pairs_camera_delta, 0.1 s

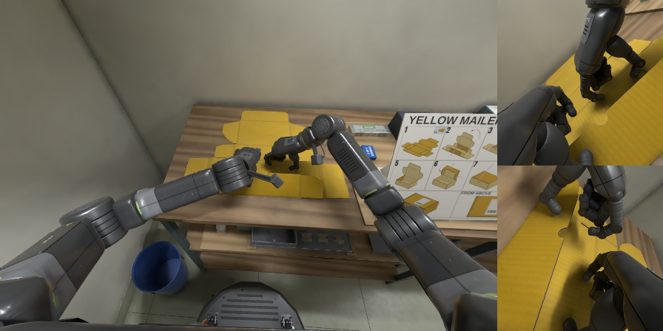R 113 4 727, -1 60 80, -97 -20 14, 39, tips 17 10 114, 14 85 116, 6 44 75, -10 40 66, -21 39 60. L 15 19 673, 6 45 89, -27 87 -42, 32, tips 16 -14 107, 16 -78 107, 6 -44 74, -10 -40 66, -22 -39 60. Base. Head 2 50. Camera 1401, 0 -62 -78

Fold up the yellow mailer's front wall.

R: position x=+1 y=+17 z=+14 rotation rx=-1.3 ry=+0.1 rz=-0.8 grip=-15 thumb thumb_x=-1 thumb_y=+3 thumb_z=+1 index index_x=+3 index_y=-2 index_z=+2 middle middle_x=+0 middle_y=+0 middle_z=+0 ring ring_x=+0 ring_y=+0 ring_z=+0 little little_x=+0 little_y=+0 little_z=+0 | L: position x=-29 y=+13 z=-19 rotation rx=+2.0 ry=+4.1 rz=+4.4 grip=-1 thumb thumb_x=-4 thumb_y=-1 thumb_z=-1 index index_x=+0 index_y=+1 index_z=+0 middle middle_x=+0 middle_y=+0 middle_z=+0 ring ring_x=+0 ring_y=+0 ring_z=+0 little little_x=+1 little_y=+0 little_z=+0 | base forward=+0 left=+0 turn_left=+0.0
